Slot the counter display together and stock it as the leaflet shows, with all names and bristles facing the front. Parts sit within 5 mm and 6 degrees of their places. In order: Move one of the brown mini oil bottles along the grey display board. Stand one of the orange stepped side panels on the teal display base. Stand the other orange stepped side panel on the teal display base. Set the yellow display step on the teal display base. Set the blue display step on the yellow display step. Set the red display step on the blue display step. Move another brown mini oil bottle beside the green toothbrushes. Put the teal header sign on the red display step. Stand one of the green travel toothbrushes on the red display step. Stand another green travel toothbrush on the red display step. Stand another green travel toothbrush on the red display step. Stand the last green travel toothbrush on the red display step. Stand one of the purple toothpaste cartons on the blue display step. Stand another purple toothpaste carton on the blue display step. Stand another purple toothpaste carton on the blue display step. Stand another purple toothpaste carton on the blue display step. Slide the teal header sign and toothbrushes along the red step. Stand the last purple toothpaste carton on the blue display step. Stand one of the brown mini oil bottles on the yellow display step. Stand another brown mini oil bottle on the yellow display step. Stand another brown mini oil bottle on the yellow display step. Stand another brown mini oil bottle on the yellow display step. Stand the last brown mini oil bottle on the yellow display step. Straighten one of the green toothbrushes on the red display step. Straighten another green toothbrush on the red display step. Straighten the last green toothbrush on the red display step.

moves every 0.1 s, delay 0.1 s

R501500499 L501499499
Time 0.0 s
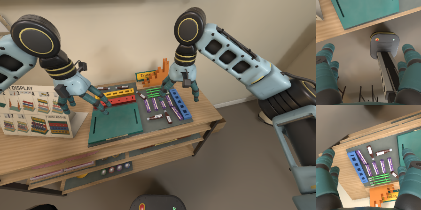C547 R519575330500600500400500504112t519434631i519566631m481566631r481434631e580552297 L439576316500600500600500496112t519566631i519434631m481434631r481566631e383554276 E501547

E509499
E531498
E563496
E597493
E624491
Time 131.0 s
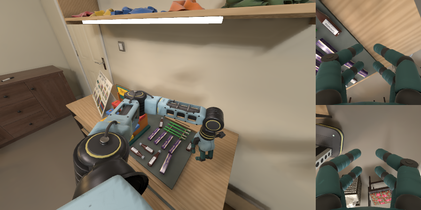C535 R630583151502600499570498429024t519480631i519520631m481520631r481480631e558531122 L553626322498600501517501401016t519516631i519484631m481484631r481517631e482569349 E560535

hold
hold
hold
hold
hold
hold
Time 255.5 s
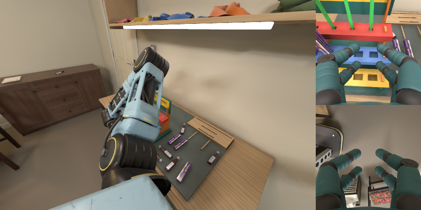C534 R615584129502600499557498418024t519480631i519520631m481520631r481480631e540531113 L483614381563554555566500425028t518522631i519477631m481478631r481522631e494528346 E570534

L553499484485501517500
L552502486485501517500
L551506488485501517500
L550509490485501517500
L549513492485501517500
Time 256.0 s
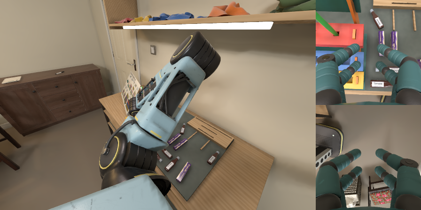C534 R615584129502600499557498418024t519480631i519520631m481520631r481480631e539531114 L505615374546579540565500424029t518522631i519477631m481478631r481522631e521517325 E570534

L547517493485501517500
L544522494486501516500
L542527495486501516500
L538533496486502516500
L535538496486502516500
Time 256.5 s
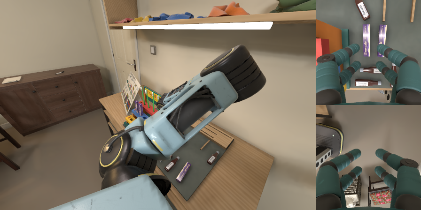C534 R615584129502600499557498418024t519480631i519520631m481520631r481480631e539531114 L526626370521596518564500423029t518522631i519477631m481478631r481522631e539525307 E570534

L529543495487502516500
L524544495488502514500
L518539494491502511500e511536504
L513530494494502507500
L507518496
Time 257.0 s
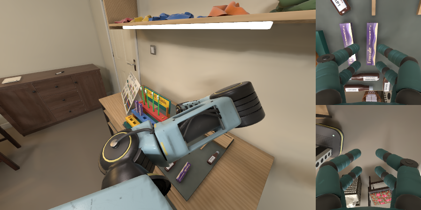C534 R615584129502600499557498418024t519480631i519520631m481520631r481480631e539531113 L536643367502600502561500421029t518522631i519477631m481478631r481522631e545540307 E570534

hold
hold
hold
hold
L499508501t500503500i500498500m500497500r500503500
L499516501499500500500
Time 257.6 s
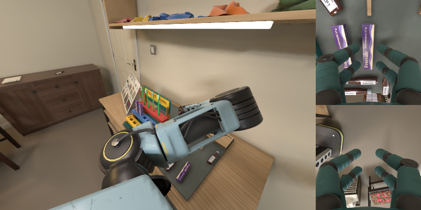C534 R615584129502600499557498418024t519480631i519520631m481520631r481480631e539531114 L537646367500600500561500421029t518522631i519477631m481478631r481523631e546543307 E570534

L498521501i500498500r500502500
L498520501e502518504
L499518500e503518500
L499514500e503517499
L499509500
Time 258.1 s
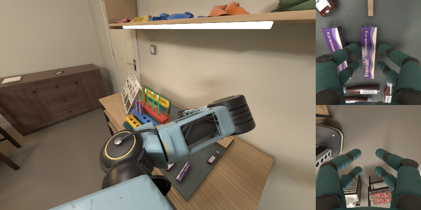C534 R615584129502600499557498418024t519480631i519520631m481520631r481480631e539531113 L537654367500600499561500421034t518525631i519475631m481475631r481525631e547550309 E570534

L499504500
hold
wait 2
Lt500490500i500505500m500506500r500495500
hold
Lt500495500i500505500m500506500r500495500
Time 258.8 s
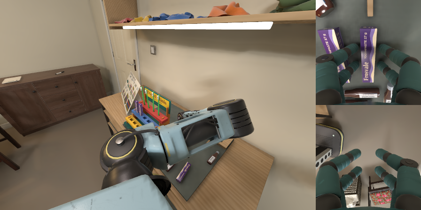C534 R615584129502600499557498418024t519480631i519520631m481520631r481480631e539531113 L537656367500600499561500421031t518523631i519476631m481475631r481524631e547552309 E570534

Lt500497500i500505500m500506500r500495500
Lt501500500i500501500m500506500r500495500
Lt500494498i500508497m500508497r500492497
Lt500484493i500522490m500522490r500479490
Lt500477488i500533482m500533481r500468482
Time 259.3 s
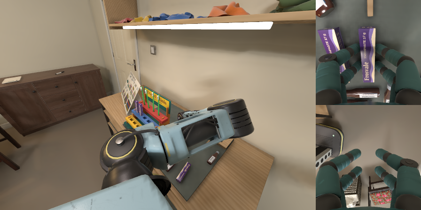C534 R615584129502600499557498418024t519480631i519520631m481520631r481480631e539531113 L537656367500600500561500421020t519517631i519481631m481482632r481518631e547552309 E570534

L499495500t500479490i500531484m500531483r500470484
L498485500t500479490i500532483m500532482r500470483
L494475500502500497500t500478489i500534481m500534480r500468482
L485468500506500492500i500535480r500467481
L473464499510499488500m500534479
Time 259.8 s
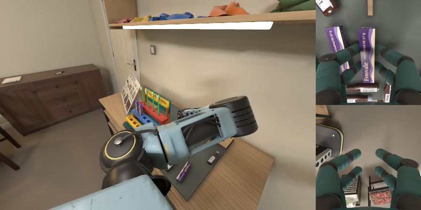C534 R615584129502600499557498418024t519480631i519520631m481520631r481480631e539531113 L536650367502600501561500420017t519515630i519482630m481483631r481516630e547549308 E570534

L462460497512500484500
L453459496513500483500
L448459496514500482500
L447461498514500482500
L448464501514500482500
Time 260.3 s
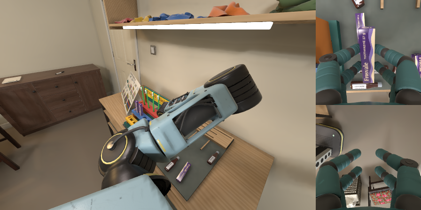C534 R615584129502600499557498418024t519480631i519520631m481520631r481480631e539531114 L518631366529593522561499421017t519515630i519482630m481483631r481516630e539529312 E570534

L450468506514500482500
L453472510514499482500
L456476515515499482500
L460480520515499481500
L464484523515500481500e446506546
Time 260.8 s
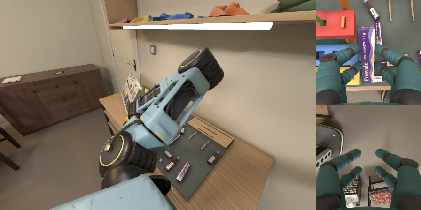C534 R615584129502600499557498418024t519480631i519520631m481520631r481480631e539531113 L499618371552575540561500421017t519515630i519482630m481483631r481516630e523526330 E570534

L468488527515500481500
L471491529515500482500
L474494531515499482500
L478497533515499481500
L481499534515499481500
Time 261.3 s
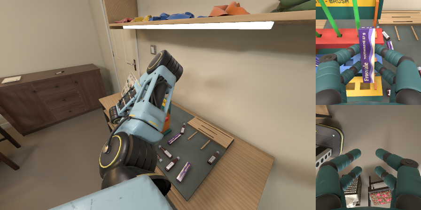C534 R615584129502600499557498418024t519480631i519520631m481520631r481480631e539531113 L488614384569548554562500421017t519515630i519482630m481483631r481516630e500531346 E570534

L483501535516498481500
L484502534516498482500
L484503532515498482500
L483503528514498483500
L483504522512497486500
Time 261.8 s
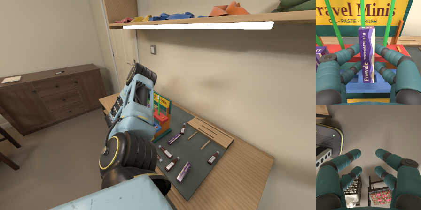C534 R615584129502600499557498418024t519480631i519520631m481520631r481480631e540531113 L482614398577517562563500422017t519515630i519482630m481483631r481516630e484541351 E570534

L482504516510496489500
L485504510507497493500
L491502505
hold
hold
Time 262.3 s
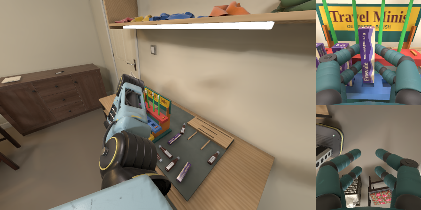C534 R615584129502600499557498418024t519480631i519520631m481520631r481480631e540531113 L477615404576500565565500424017t519515630i519482630m481483631r481516630e472550353 E570534

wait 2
L500503500501500501500
L500506499502500502500
L500509499
L500509499502500501500
L500510500501500500500
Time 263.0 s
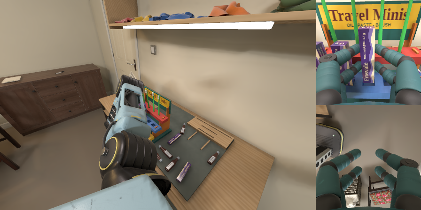C534 R615584129502600499557498418024t519480631i519520631m481520631r481480631e540531113 L477617404576500565565503424017t519515630i519482630m481483631r481516630e471551353 E570534

L500510499
L499512499
L499511499
L499508500
hold
